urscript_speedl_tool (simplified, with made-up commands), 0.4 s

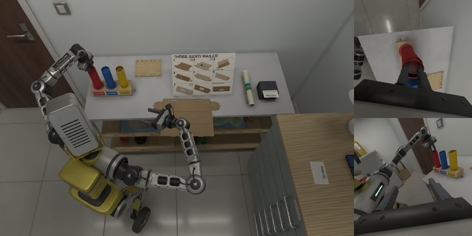R -164 1135 656, -91 21 37, 41 24 88, 80. L -556 1254 1071, 2 98 21, 30 -20 93, 21. Base. Camera 1508, 0 87 49, 100 0 0

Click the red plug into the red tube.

right: speedl(in_tool([0.000, 0.000, 0.000, 0.00, 0.00, 0.00]), a=5)
right: rq_move(70)
left: speedl(in_tool([0.000, -0.004, 0.010, 0.15, -0.03, 0.00]), a=5)
left: rq_move(199)
set_base([0.000, 0.000, 0.000])
